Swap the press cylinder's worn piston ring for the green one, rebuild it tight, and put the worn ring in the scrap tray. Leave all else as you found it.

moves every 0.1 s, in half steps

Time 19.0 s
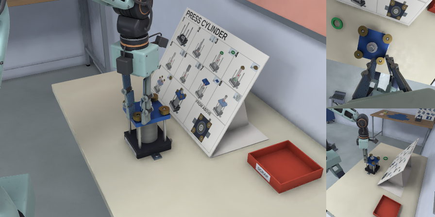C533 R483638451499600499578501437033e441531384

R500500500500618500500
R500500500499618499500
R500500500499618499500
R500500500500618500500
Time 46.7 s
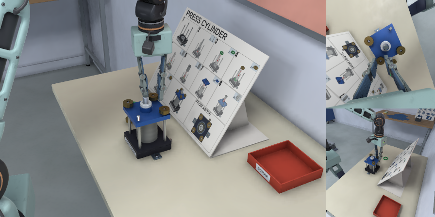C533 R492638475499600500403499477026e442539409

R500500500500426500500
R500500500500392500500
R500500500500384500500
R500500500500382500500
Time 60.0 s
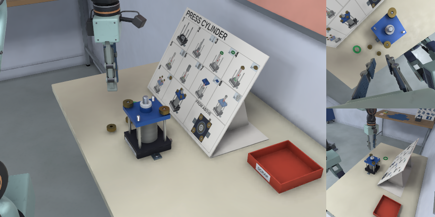C533 R465628476499600499504500400037e434532397

R526482475499594499500
R529496475499592499500
R528510477500592500500
R525518477500592500500
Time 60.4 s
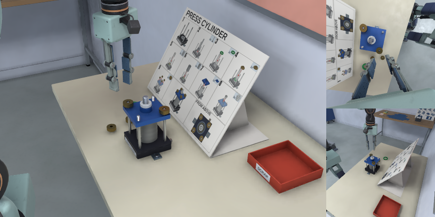C533 R472626470499600499431499427037e433531395

R521526481500586500500
R515534487500574500500
R508538491500550500500
R503538497500522500500
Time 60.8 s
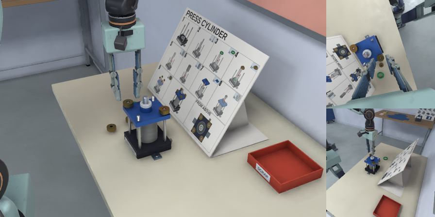C533 R475633467499600499404499473037e434532396

R500532500
R499526501
R500514500
R500506500
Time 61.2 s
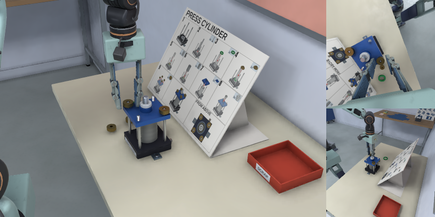C533 R475638467499600499403499475037e435533398

hold
hold
hold
R500498500500500500463
hold
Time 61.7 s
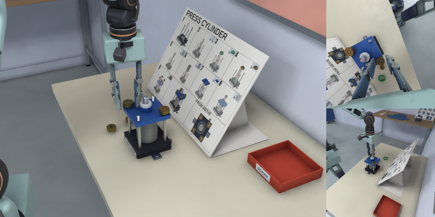C533 R475638467499600500403499475036e434533398

hold
hold
hold
hold
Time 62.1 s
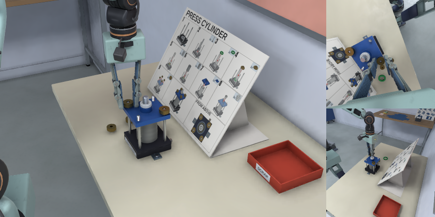C533 R475638467499600500403499475027e434533398

R499500501500474500500
R499500501500426500500
R499500501500394500500
R497500500500382500500
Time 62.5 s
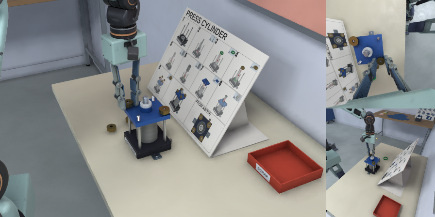C533 R475638467499600500425499434026e436533397

R497500500500380500500
R497500500500380500500
R497500500500380500500
R499500499500382500500
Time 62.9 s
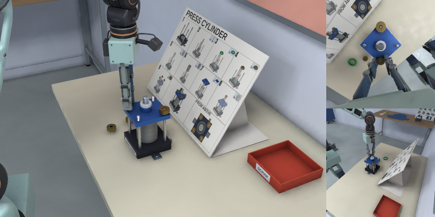C533 R476638467499600499504499400026e438533396

R497500497500382500500
R497500497500382500500
R497500497499380501500
R497500497499380501500
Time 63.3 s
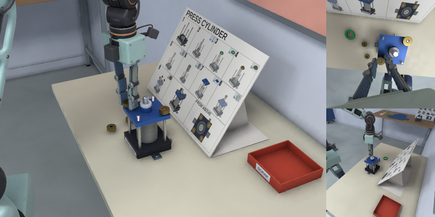C533 R475638468500600500573500432026e440533395

R497500497499382501500
R499500496499380501500
R499500496500380500500
R499500496500382500500
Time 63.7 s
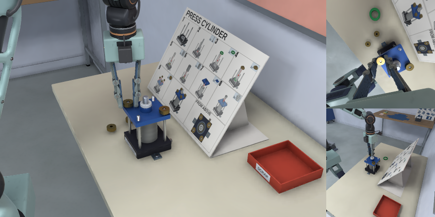C533 R475638468499600500597501526026e443533393

R500500497499382501500
R500500497499382501500
R500500497500382500500e525508488
R500502497500380500500
